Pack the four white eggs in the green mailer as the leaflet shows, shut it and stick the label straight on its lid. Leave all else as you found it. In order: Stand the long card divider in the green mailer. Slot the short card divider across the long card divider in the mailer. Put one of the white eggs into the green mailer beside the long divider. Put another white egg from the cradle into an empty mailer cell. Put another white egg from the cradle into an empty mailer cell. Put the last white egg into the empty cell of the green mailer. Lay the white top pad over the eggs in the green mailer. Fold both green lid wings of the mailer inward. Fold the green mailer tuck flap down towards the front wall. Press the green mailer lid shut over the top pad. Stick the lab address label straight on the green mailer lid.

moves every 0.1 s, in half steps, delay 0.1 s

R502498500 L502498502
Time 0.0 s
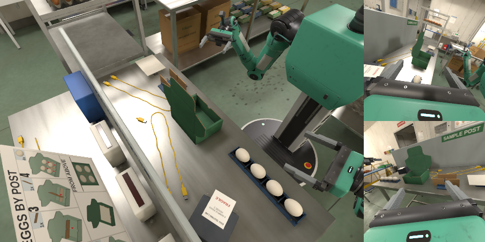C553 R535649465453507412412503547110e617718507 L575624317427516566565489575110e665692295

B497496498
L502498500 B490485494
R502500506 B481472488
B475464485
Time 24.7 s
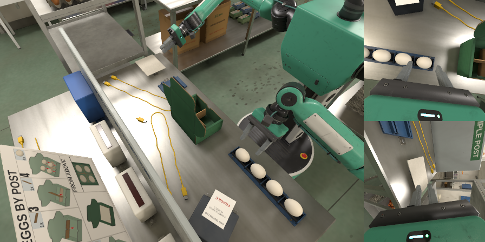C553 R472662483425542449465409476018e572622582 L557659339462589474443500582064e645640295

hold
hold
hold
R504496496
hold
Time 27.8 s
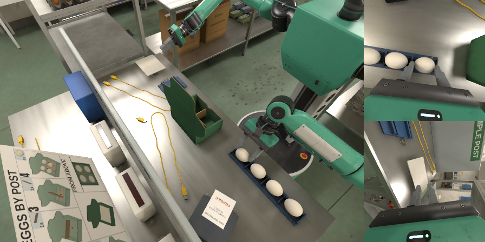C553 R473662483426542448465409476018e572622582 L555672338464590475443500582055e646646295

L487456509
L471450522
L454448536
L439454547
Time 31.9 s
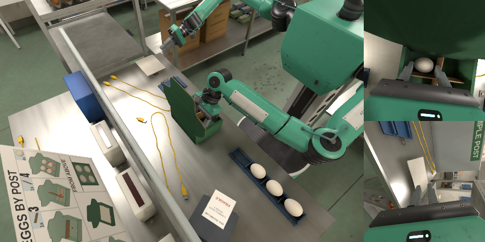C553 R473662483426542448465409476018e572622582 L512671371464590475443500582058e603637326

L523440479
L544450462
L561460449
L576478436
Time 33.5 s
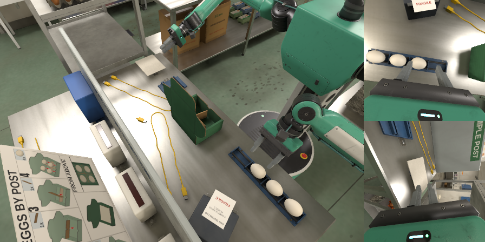C553 R473662483426542448465409476018e572622582 L565659326463589474443500582063e660635289

hold
L502498500
hold
hold
L500508498
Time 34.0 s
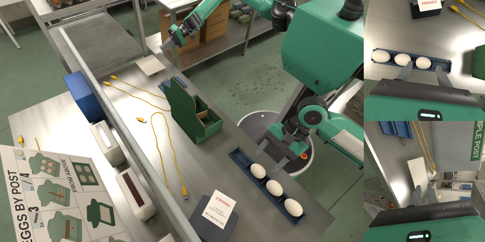C553 R473662483426542448465409476018e572622582 L567659324463589474443500582063e663635288

L500520498
L498536498502498500500
L498546496
L498546496
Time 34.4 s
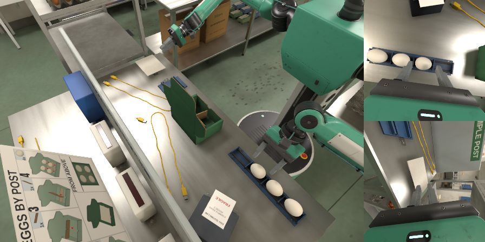C553 R473662483426542448465409476018e572622582 L566664323463590475443500582063e663637289

L500540498500500498500
L502528500
L502516500
L504506500
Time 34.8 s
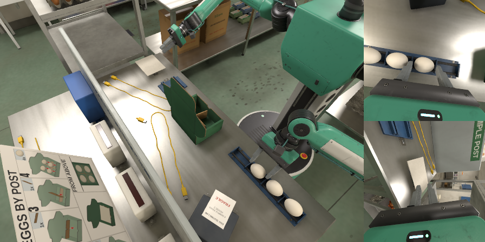C553 R473662483426542448465409476018e572622582 L566672323464590475443500582063e664641289

hold
hold
L502500500500500500497
hold
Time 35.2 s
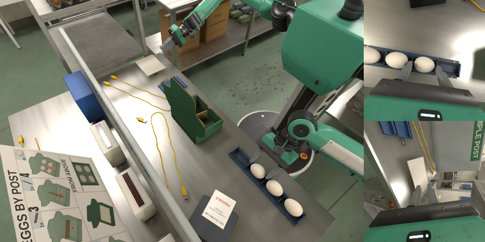C553 R473662483426542448465409476018e572622582 L566673323464590475443500582063e664641289

L502498500500500502497
hold
L502498498500500500497
hold
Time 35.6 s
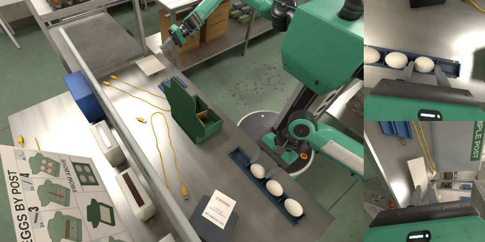C553 R473662483426542448465409476018e572622582 L566673323464590475443500582055e664641289

L502500498500500500497
hold
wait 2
L502490500
L500480500
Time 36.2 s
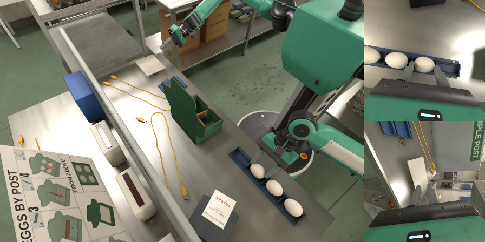C553 R473662483426542448465409476018e572622582 L566673323464590475443500582054e664641289

L496462508
L489450519
L474444539e445474509
L461448556
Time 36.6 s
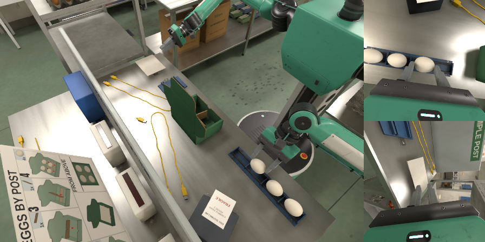C553 R473662483426542448465409476018e572622582 L564665326464590475443500582054e661639289

L450456569
L446466577502500498500
L442480581
L439492585502500498500
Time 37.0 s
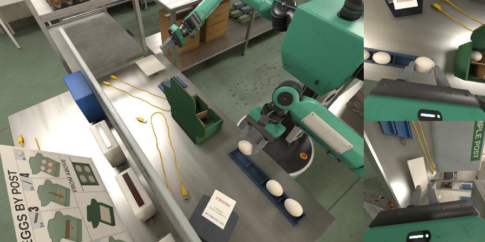C553 R473662483426542448465409476018e572622582 L553656340465590476443500582054e643635295

L439500585502500498500e407492555
L441500585502502498500e417468554
L441500585502502498500e423464554
L441500585502500498500
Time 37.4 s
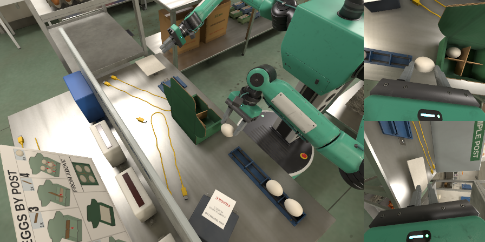C553 R473662483425542448465409476018e572621582 L539657359467591477443500582054e624631305

L441502583502500496500
L446500577
L461500558502500500500
L474498537502500500500
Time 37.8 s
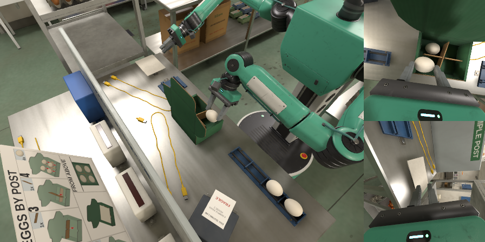C553 R472662483426542448465409476018e572622582 L527657376469592478443501582054e608628319

L489498515
hold
hold
hold
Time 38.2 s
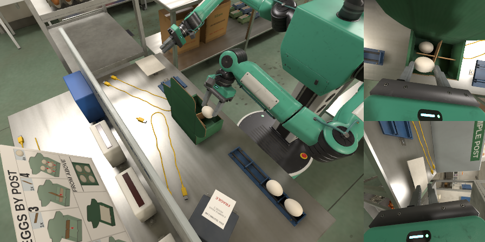C553 R473662483426542448465409476018e572622582 L525658379469593479443500582054e604628324

hold
L504500498496500498500e494488508
L504502498488500491500e487474515
L504506496479500485500e481456527
L506512496473500481500e476444537
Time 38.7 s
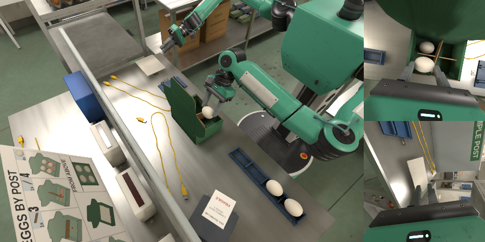C553 R473662483426542448465409476018e572622582 L525658379472593475443505582054e603625325

L506510494471500480500e474438545
L506510494473502483500e478446543
L506516496481502487500e484462533
L504524498490500493500e489472525
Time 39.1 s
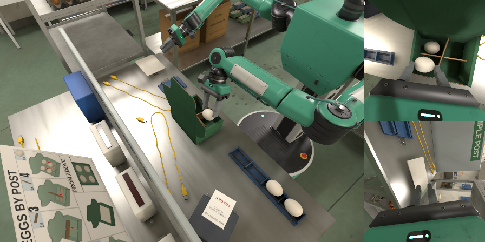C553 R473662483426542448465409476018e572622582 L525661378484589457446529579054e598613333

L502524500e493484516
L500520504e495490512
L498514508506500504500
L498508508512500509500
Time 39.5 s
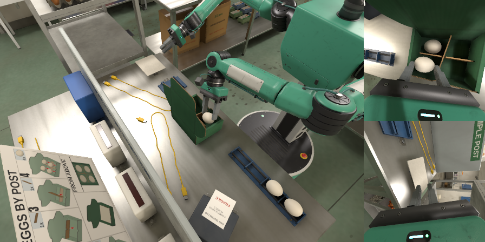C553 R473662483426542448465409476018e572622582 L525666378487587453447534578054e597609336

L500506502517500511500
L502508500521500515500
L504510498523500515500
L504508498523500515500
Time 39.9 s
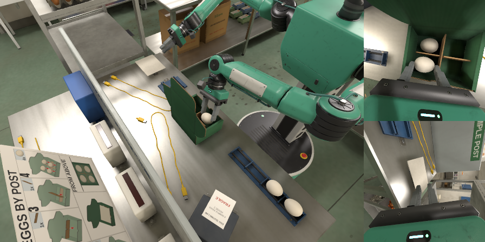C553 R473662483426542448465409476018e572622582 L524668379480591463445521581054e600611331

L504510498521500515500
L502510500517500513500
L504514500512500509500
L504514498
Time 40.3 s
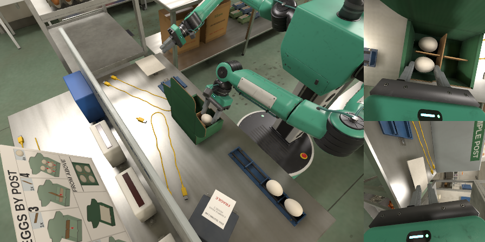C553 R473662483426542448465409476018e572622582 L525671379471593477443503582054e605616323

L504512498
L502508500
hold
hold
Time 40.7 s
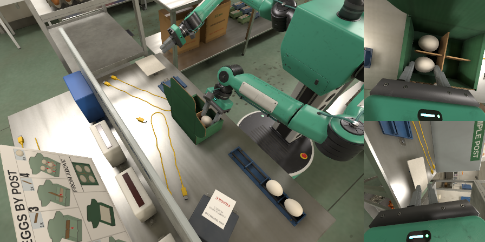C553 R473662483426542448465409476018e572622582 L525674379469593479443500582054e606618322

hold
L502498498500500500503
hold
L504494498
L504488500
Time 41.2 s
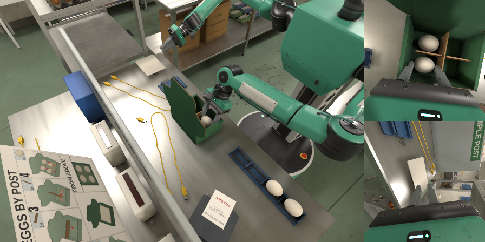C553 R473662483426542448465409476018e572622582 L524674379469593479443500582057e606618322

L504476498
L502460498
L506446492500500500506
L515438483
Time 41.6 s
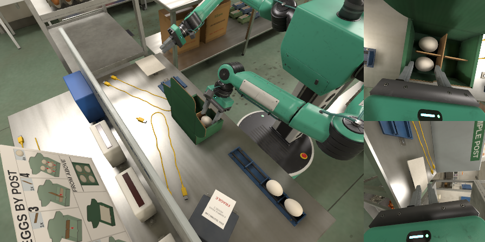C553 R473662483426542448465409476018e572622582 L525669378469593479443500582057e606616322

L530444464
L545454442
L558472425500500502500
L565486415
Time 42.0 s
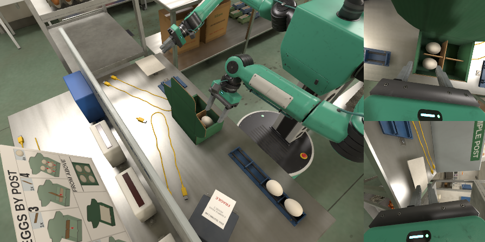C553 R473662483426542448465409476018e572622582 L530658372469593479443500582063e612611316

L567496412498500502500e582496436
L569500410498498502500
L571502412498498502500
L571504410498500502500
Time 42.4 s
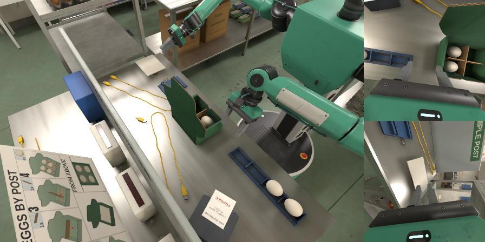C553 R473662483426542448465409476018e572622582 L543657353467592478443500582063e630610302

L571504408498500504500
L571504408
L571504410498500502500e608510464
L569502412498500502500
